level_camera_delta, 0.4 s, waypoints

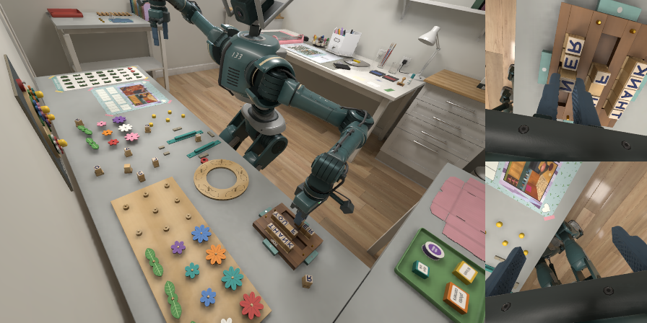R -344 316 1160, 0 100 1, 9 -1 100, 110. L 245 544 382, -1 100 0, -77 -1 -64, 17. Base. Camera 598, 9 66 74, 99 -13 0

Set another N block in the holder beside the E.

R500500500 L501502499500500500494 B500500500
